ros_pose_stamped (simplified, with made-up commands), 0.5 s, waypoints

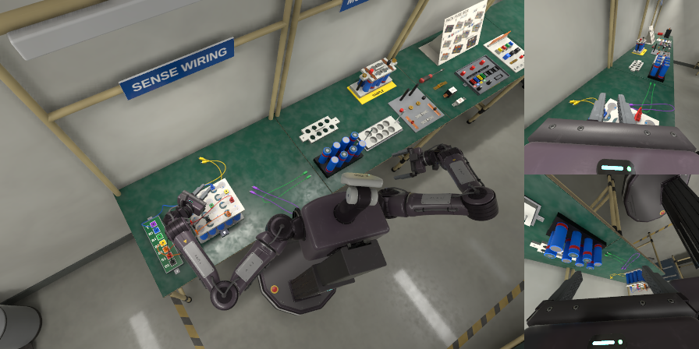R 269 -421 285, 23 63 -74, -94 34 0, 110. L 345 464 298, 67 -66 -34, -71 -71 -1, 21. Base. Camera -190 434 1560, 39 -16 -91, -25 -97 7
right_pose: {position: {x: 0.2686, y: -0.4215, z: 0.2847}, orientation: {x: -0.536, y: 0.763, z: 0.206, w: 0.295}}
right_gripper: {position: 0.1100}
left_pose: {position: {x: 0.3454, y: 0.4638, z: 0.2978}, orientation: {x: 0.757, y: -0.314, z: 0.531, w: 0.216}}
left_gripper: {position: 0.0213}
base: {forward: 0.0000, left: 0.0000, turn_left: 0.000}

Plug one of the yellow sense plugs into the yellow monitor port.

right_pose: {position: {x: 0.2678, y: -0.4184, z: 0.2861}, orientation: {x: -0.537, y: 0.764, z: 0.204, w: 0.294}}
left_pose: {position: {x: 0.3444, y: 0.4671, z: 0.2968}, orientation: {x: 0.756, y: -0.313, z: 0.532, w: 0.217}}
base: {forward: 0.0044, left: -0.0197, turn_left: -0.046}
